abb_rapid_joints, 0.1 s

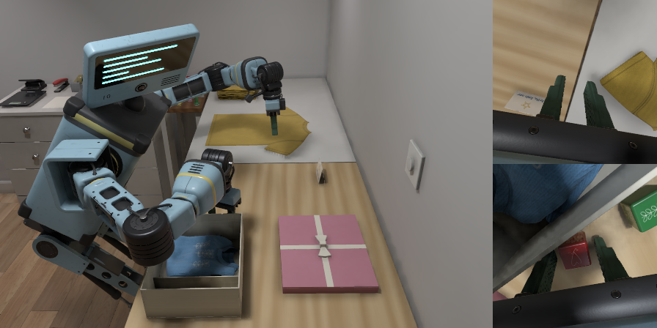R joints 124 53 -85 126 92 -94 6, 428 -217 828, 0 -1 -100, -92 39 0, 50. L joints 134 35 -82 86 -83 97 -127, 590 182 940, 7 -10 -99, 0 100 -10, 26. Torso joints 279. Base. Camera 569 -1177 1581, -6 87 -50, 100 4 -4
T_ROB_R: MoveAbsJ [124.5,53.0,-85.4,125.9,92.0,-93.9,6.1], vmax, fine, tool0;
T_ROB_R: g_MoveTo 50.3;
T_ROB_L: MoveAbsJ [134.5,34.9,-81.6,85.6,-82.6,97.5,-127.3], vmax, fine, tool0;
T_ROB_L: g_MoveTo 26.0;
Set_torso [279.4];
Set_base [0.0,0.0,0.0];

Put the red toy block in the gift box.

T_ROB_R: MoveAbsJ [124.5,53.0,-85.4,125.9,92.1,-93.9,6.3], vmax, fine, tool0;
Set_base [-0.2,0.0,0.0];
